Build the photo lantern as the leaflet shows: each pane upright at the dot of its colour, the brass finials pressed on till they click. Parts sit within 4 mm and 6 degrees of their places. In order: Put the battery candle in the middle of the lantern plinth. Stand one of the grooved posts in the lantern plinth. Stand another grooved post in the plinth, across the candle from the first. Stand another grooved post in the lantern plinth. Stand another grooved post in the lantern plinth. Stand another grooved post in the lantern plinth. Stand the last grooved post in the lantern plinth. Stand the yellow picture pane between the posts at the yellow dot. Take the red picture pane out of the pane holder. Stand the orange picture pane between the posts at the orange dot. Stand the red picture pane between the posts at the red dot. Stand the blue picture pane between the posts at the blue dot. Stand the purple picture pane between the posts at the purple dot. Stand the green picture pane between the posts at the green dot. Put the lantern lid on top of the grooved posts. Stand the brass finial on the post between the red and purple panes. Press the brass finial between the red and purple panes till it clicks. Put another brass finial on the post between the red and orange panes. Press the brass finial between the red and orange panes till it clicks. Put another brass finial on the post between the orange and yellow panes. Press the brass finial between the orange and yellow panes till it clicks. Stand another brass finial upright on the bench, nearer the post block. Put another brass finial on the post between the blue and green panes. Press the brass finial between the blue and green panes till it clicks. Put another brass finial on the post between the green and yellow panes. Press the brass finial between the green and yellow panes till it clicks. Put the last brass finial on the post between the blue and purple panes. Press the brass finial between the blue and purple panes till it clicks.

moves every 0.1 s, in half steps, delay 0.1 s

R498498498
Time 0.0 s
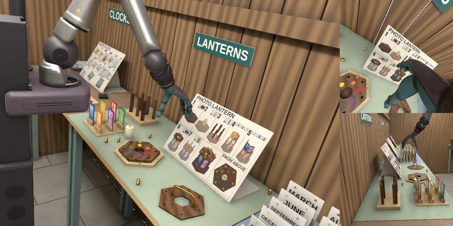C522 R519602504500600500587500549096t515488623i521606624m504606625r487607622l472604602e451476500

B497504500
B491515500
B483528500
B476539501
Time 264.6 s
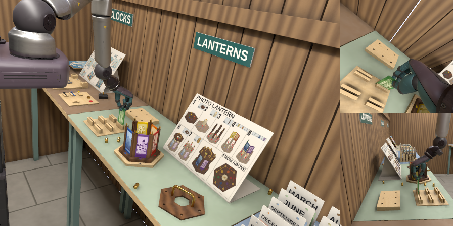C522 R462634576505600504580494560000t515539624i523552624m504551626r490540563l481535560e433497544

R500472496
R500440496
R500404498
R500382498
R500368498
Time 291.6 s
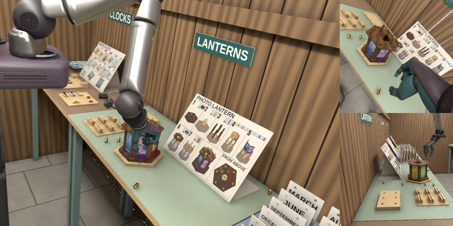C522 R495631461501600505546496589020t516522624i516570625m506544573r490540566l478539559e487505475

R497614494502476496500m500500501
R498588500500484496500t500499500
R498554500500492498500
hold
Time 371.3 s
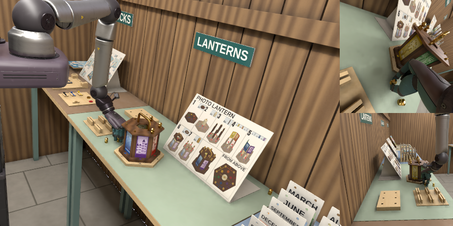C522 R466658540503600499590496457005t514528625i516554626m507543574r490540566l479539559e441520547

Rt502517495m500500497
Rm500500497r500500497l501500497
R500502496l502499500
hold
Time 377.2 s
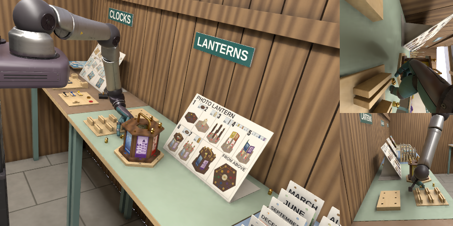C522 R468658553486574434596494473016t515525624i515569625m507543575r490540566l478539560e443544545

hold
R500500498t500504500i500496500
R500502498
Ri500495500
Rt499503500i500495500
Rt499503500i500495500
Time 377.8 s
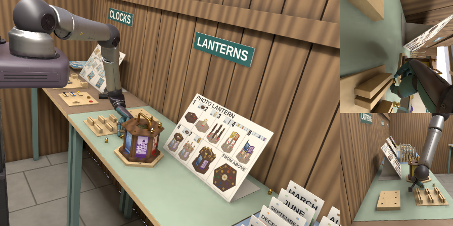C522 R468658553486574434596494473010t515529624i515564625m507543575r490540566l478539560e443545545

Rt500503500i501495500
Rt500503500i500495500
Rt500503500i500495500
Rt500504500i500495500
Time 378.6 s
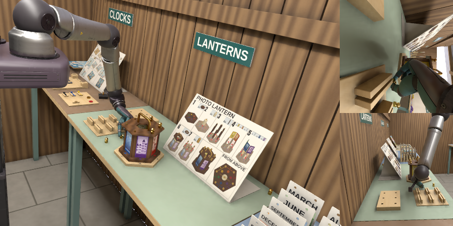C522 R468658553486574434596494473001t515533624i516556625m507544572r490540563l479539558e443545545

Rt502520493m500500497r500500497l501500497
Rm500500497r500500497
Ri504481492m500500497r500500497l500500498
Rl501499501
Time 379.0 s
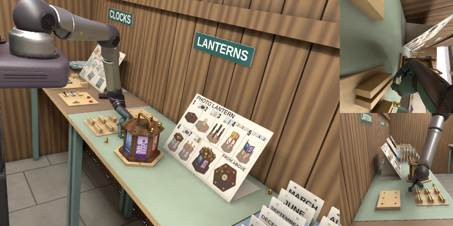C522 R468658553486574434596494473001t515534624i516556625m507544569r490540560l479539555e443545545

hold
hold
Rt504518493l501499502
hold
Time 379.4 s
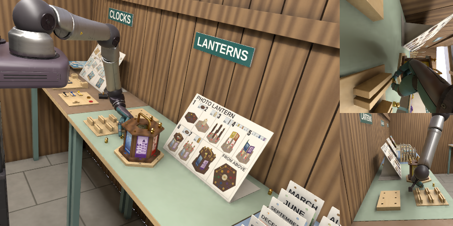C522 R468658552486574434596494473000t514535623i520556625m507544568r490540560l480538556e443545545

Ri500483493
hold
hold
hold
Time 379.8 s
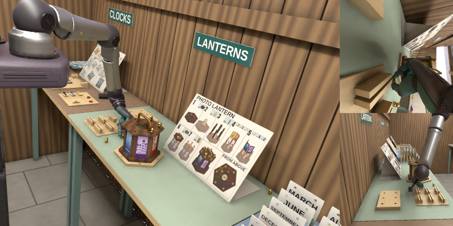C522 R468658553486574434596494473000t514535623i520556626m507544568r490540560l480537557e443545545

hold
R500482498
R500464498
R500450496
R500452496
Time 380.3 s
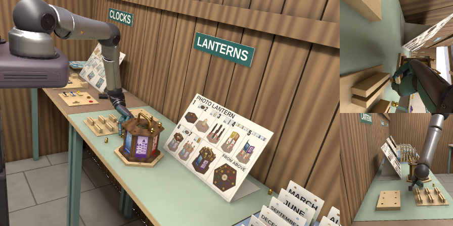C522 R468654553486574434596494473000t514535623i520556626m507544568r490540560l480537557e444540545

R498466496
hold
hold
hold
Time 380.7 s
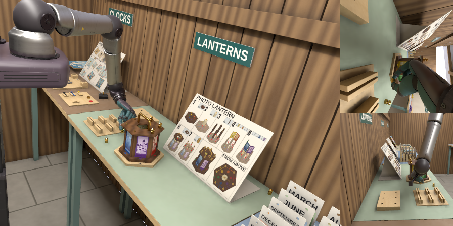C522 R468650552486574434596494473000t514535623i520556626m507544568r490540560l480537557e445535545

R508498501510500497500
R516498504520498494500
R529496509529498491500
R533496511537498491500
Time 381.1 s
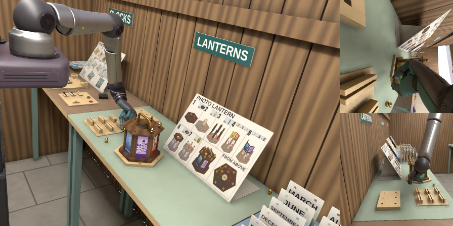C522 R471650554488580441596494473000t514535623i520557626m507544568r490540560l480537557e446532545

R539496512543498488500e511446493
R539496512545498488500
R539496514545498488500
R539496514545498488500
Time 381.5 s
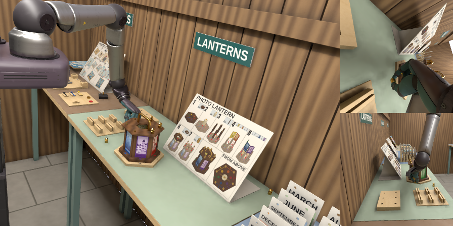C522 R478650557495593464596494473000t514535623i520557626m507544568r490540560l480537557e448523543

R539498512545498488500
R539498512545496488500
R539498510543496488500
R539498512543498486500
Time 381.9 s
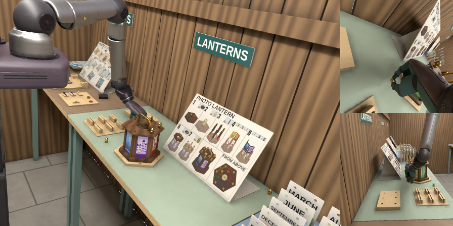C522 R486650562504600492596494473000t514535623i520557626m507544568r490540560l480537557e448517542

R539500512545498486500
R539502512545498488500
R539502512545498488500
R539504510543498488500
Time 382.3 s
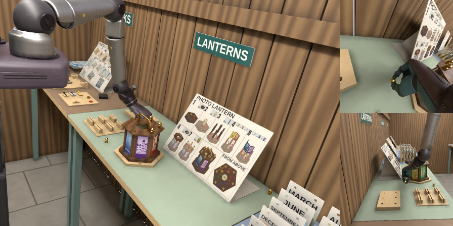C522 R494651565511598519596494473000t514535623i520557626m507544568r490540560l480537557e445517544

R535508511543498488500
R533512509541498488500
R523518506535498491500e529540487
R514524503528498493500e523544490
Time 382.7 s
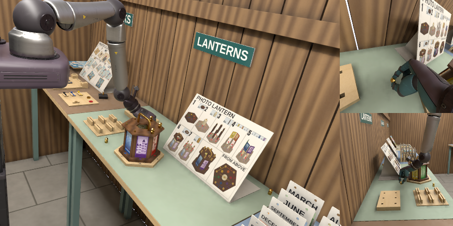C522 R499653568517591538596494472000t514535623i520557626m507544568r490540560l480537557e448523543

R504524502518498496500
R502522500510500497500
R500514498
hold
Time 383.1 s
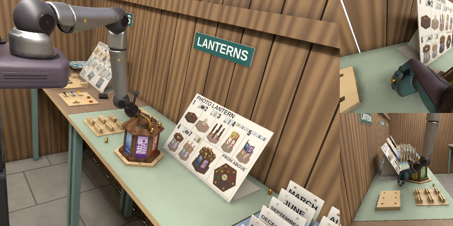C522 R500657568518587545596494472000t514535623i520557626m507544568r490540560l480537557e450528542

hold
hold
Rt503513496i500486495l500499501
Rt501504499i500495499
Rt500499500i500501500l500501500
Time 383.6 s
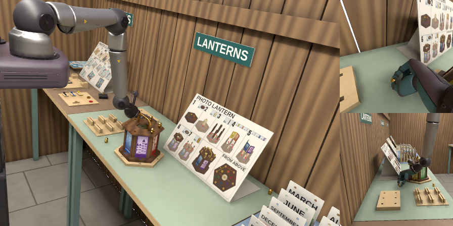C522 R500657568518587545596494472000t514535623i521557626m507544568r490540560l479537558e450528542

Rt500497500i500503500l500501499
Rt500495500i500505500
Rt501489500i499512499m500500503r500500502l500501501
Rt501491501i497510499m500500505r500500504
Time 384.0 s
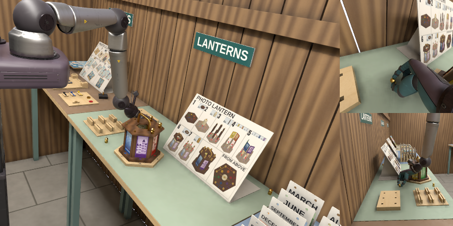C522 R500657568518587545596494472009t514529623i520563626m507544568r490540560l479538557e450528542

Rt501495501i496506500r500500504
Ri497502500m499500503r500501503l500501501
Rt500501500i498500500r500500502
Rm500500501r500500502
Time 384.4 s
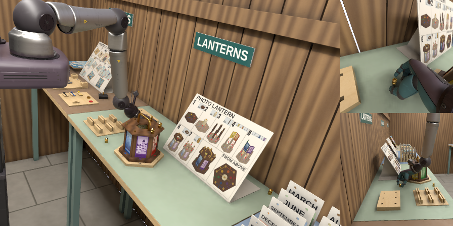C522 R500657568518587545596494472017t515524624i516569626m506543573r490540565l478539559e450528542

Ri499500500m500500501r500500502
R500494498
R500474498l500500501
R498448498
R493416495494498503500
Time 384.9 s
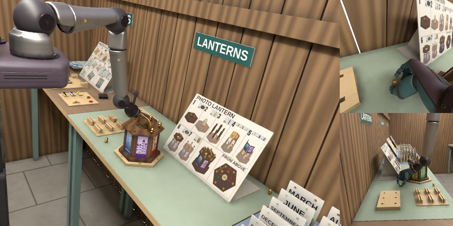C522 R500652568518588545596494472017t515524624i515570626m506543574r490540566l478539560e450525542

R487394491486496503500
R468390477480494506500
R446398463476494506500
R423420447476492506500
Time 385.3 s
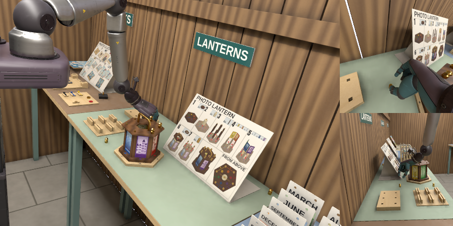C522 R494634564514593535597494476017t515524624i515570626m506543574r490540566l478539560e444505542

R410442436476492506500
R399468429476492506500
R395484427476494504500
R393498428476494504500e437484518
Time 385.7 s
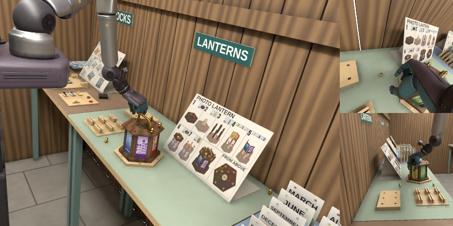C522 R476628552510597522598494482017t515524624i515570626m506543574r490540566l478539560e435494542

R393508428476494504500e438498522
R397526427476494504500e444518527
R403542431476494504500e453540531
R418568443476492504500e459568538
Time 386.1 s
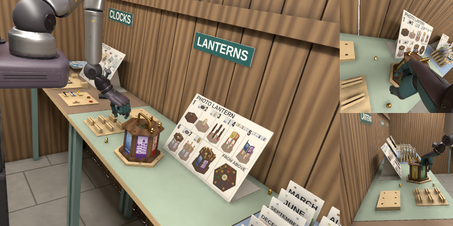C522 R460632541507599511599494485017t515524624i515570626m506543574r490540566l478539560e425496546

R438586458478492502500
R461586473484494501500
R481572486490498501500
R493544495
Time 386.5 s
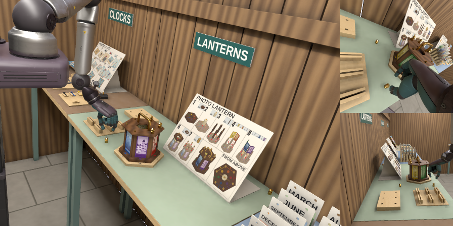C522 R452646536506600500599494490017t515524624i515570626m506543574r490540566l478539560e421510552

hold
hold
hold
hold
R502516496500498502500
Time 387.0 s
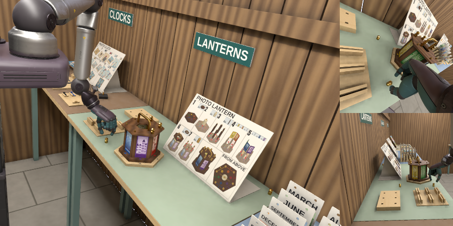C522 R452649536506600500599494489017t515524624i515570626m506543574r490540566l478539560e421513552

R502532496
R502544496
R500540498500500500500
R500528498
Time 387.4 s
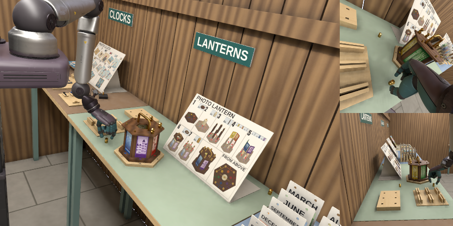C522 R452656536505600499599495490017t515524624i515570626m506543574r490540566l478539560e422519553

hold
hold
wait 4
R500500496t500504500i500494500
hold
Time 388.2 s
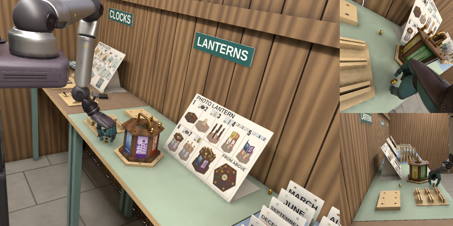C522 R452657536505600499599495490016t515525624i515569626m506543574r490540566l478539560e422521553

R500502496t500504500i500494499
Rt500504500i500494500
Ri500495500
Rt500503500i500496500
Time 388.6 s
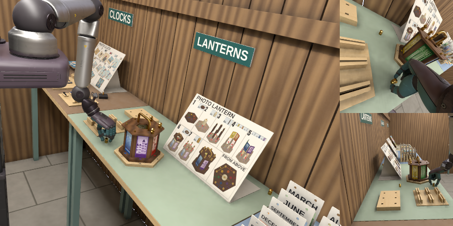C522 R452657535505600499599495490008t515530624i516562626m506543574r490540566l478539560e422522553

Rt500503500i501494500
R498498496t500504500
Rt500502500i500499500
Rt500504499i500495498r500500499l501500499
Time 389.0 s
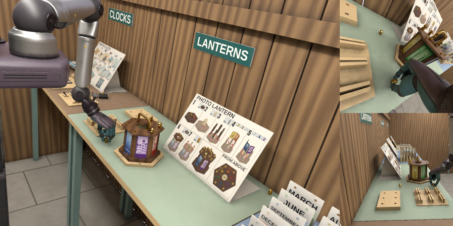C522 R452657535505600499599495490004t515532625i516558626m506543574r490540566l478539560e422522553

Rt500509497i501490496m500500497r500500497l501500497
Rt501512496i502486495
Rt501512496i502488495m500500497r500500497l501500497
Rt501513496i502487495m500500497r500500497l501500497
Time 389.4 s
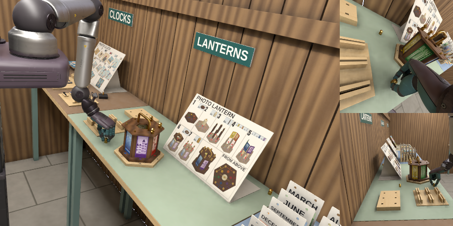C522 R452657535505600499599495490002t515533624i516556625m506544571r490540563l479539557e422522553

Rm500500497r500500497
Ri502488496m500500497r500500497l500500498
Rl501499501
hold
hold
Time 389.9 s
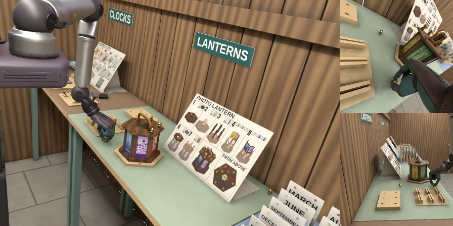C522 R452657535505600499599495490002t515533624i516556625m506544568r491540560l480537557e422522553

Rl501499502
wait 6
R500480498
R500460498
R500436498
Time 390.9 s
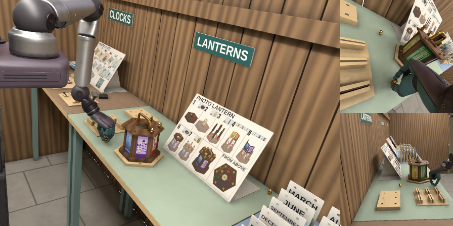C522 R452655535505600499599495490002t515533624i516556625m506544568r491540560l480537557e422519553

R500424496
R500428496
R500444496
R500466498
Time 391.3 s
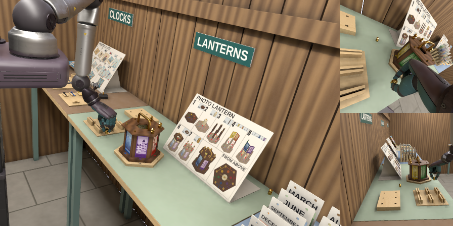C522 R452643535505600499599495490002t515533624i516556625m506544568r491540560l480537557e422507551

R500484498
hold
hold
R505474491500502500500
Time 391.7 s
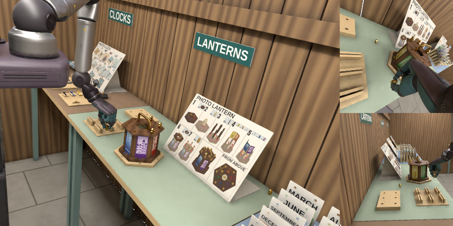C522 R452641535505600499599495490002t515533624i516556625m506544568r491540560l480537557e421505550

R513446487500504500500e496446482
R530416473500506500500
R544400460502506500500
R559396448502506500500
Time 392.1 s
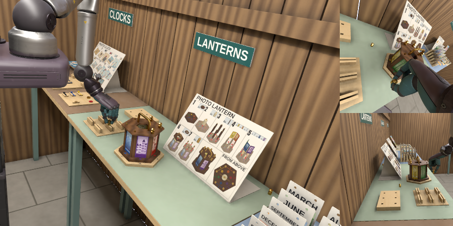C522 R458627531505600500599495487002t515533624i516556625m506544568r491540560l480537557e423492545

R567398442502506500500
R571408437500508498500
R569424437500508498500
R559464444500506498500
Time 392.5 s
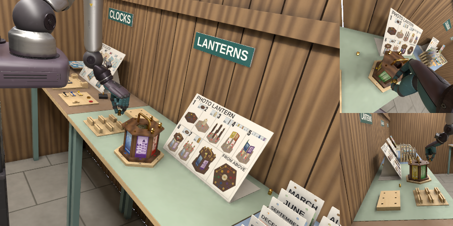C522 R469613522505600500598495483002t515533624i516556625m506544568r491540560l480537557e428477534

R546504458
R530536473500504500500
R513548487
R503538494
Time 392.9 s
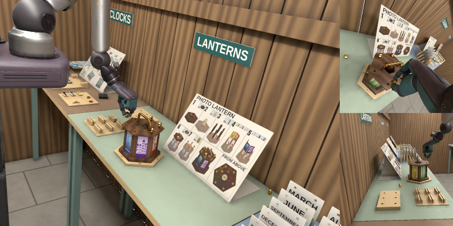C522 R475617517505600499598495481002t515533624i516556625m506544568r491540560l480537557e436480533

hold
hold
hold
hold
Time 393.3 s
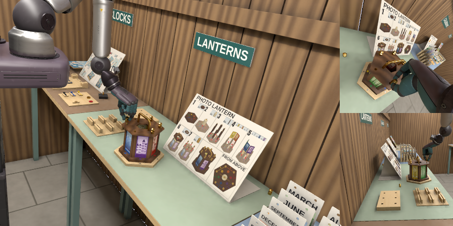C522 R475619517506600499598494481002t515533624i516556625m506544568r491540560l480537557e438483534

R500500498502500500500
R500502498
R500504498
R498506496
R498508496
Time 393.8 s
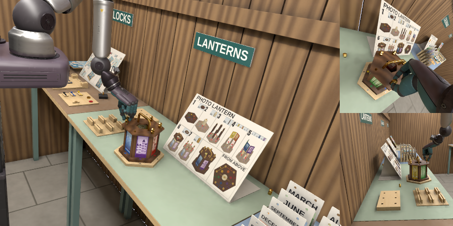C522 R475620517506600500598494481002t515533624i516556625m506544568r491540560l480537557e438484535

R498510496
R500510498
R500508498
hold
